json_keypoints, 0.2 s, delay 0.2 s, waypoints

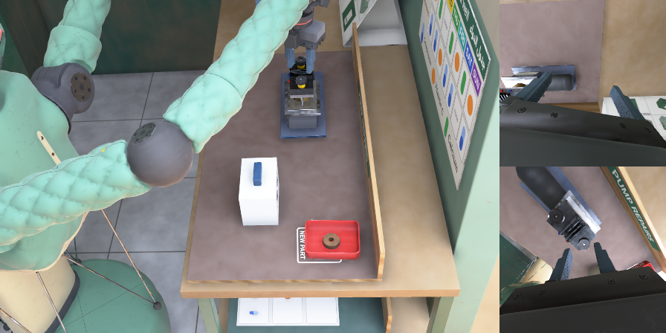R 682 391 225, 0 0 -100, 97 -24 0, 42. L 533 619 238, 0 0 -100, 0 100 0, 110. Camera 1005 -724 1125, -27 62 -73, 95 31 -9
{"right": {"points": [682.3, 391.1, 345.1, 652.5, 398.0, 225.0, 712.4, 383.2, 225.1]}, "left": {"points": [533.1, 619.1, 357.8, 532.9, 683.9, 237.7, 533.0, 553.9, 237.9]}}

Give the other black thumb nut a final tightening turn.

{"right": {"points": [676.1, 409.2, 395.1, 645.4, 409.0, 275.0, 707.1, 410.1, 275.1]}, "left": {"points": [533.7, 619.0, 357.5, 533.5, 683.9, 237.5, 533.6, 553.9, 237.6]}}
